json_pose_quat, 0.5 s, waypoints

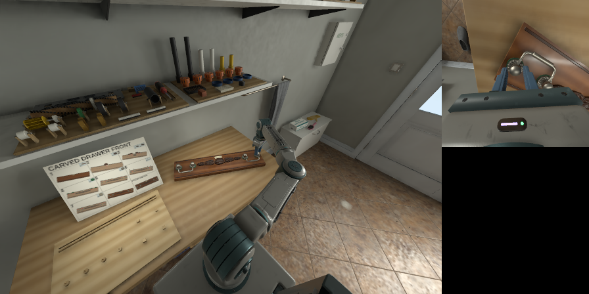R 362 -589 61, 0 1 -100, -9 100 1, 32. Base. Camera -14 94 764, 55 -50 -67, -67 -74 0
{"arm": {"position": [0.362, -0.589, 0.061], "rotation": [0.000, -0.044, 0.999, 0.003], "gripper": 0.032}, "base": [0.000, 0.000, 0.000]}

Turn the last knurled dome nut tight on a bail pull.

{"arm": {"position": [0.357, -0.581, 0.106]}}
